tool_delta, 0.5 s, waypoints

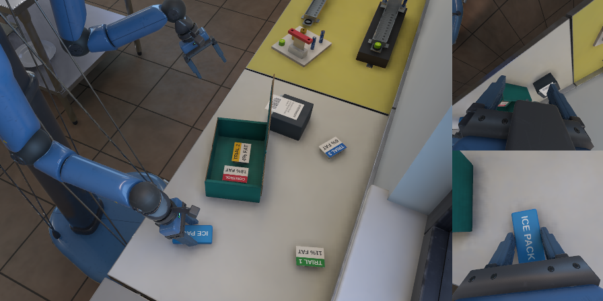R -98 1034 470, 45 89 0, 0 0 -100, 54. L -53 899 1013, 48 87 -16, 84 -40 37, 89. Base. Camera 1900, 0 81 59, 100 0 0

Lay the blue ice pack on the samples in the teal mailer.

R536483467509501483495 L499500501500500500500 B500500500
